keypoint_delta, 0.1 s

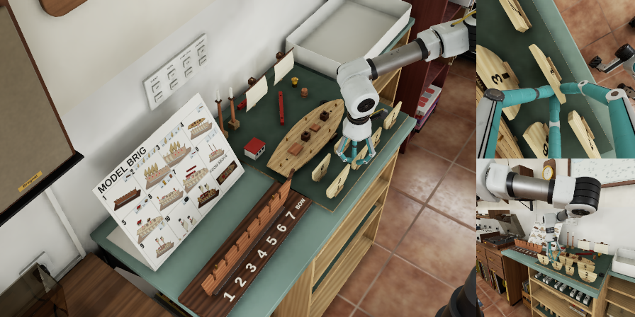R 279 1232 1019, 7 99 10, -13 10 -99, 4, tips 0 -8 199, 11 6 200, -5 1 198. Base. Camera 2112, -4 76 64, 100 6 0

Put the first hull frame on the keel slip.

R500497500499501496500500505t500511496i482489492m516493493 B500500500
